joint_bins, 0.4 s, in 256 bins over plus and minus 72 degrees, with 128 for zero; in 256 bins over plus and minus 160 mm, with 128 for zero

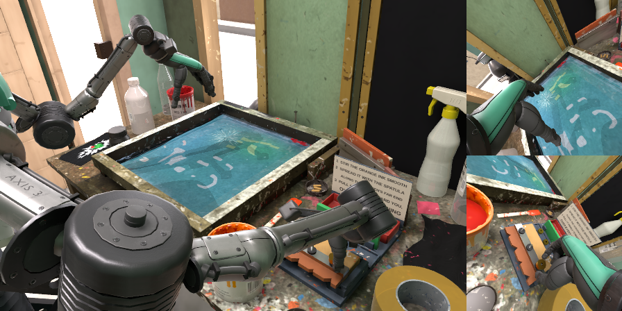R joints 57 67 -68 72 112 -48 -57, 530 -402 78, -1 1 -100, 72 70 -1, 17, tips 15 25 124, 15 70 125, 7 44 71, -10 41 63, -22 39 57. L joints 38 7 -18 107 5 -99 20, 555 124 235, 0 0 -100, -100 0 0, 96, tips 15 12 123, 21 -106 124, 4 -106 125, -13 -107 122, -28 -104 102. Torso joints 260. Base. Camera 118 -705 597, 48 72 -51, 81 -58 -7

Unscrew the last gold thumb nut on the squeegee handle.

132 138 116 153 67 149 231 47 128 128 128 128 128 128 127 128 129 128 128 130 128 128 130 128 128 128 128 128 128 128 255 128 128 128 128 128 128 128 128 128 128 128 128 128 128 128 128 128 128 128
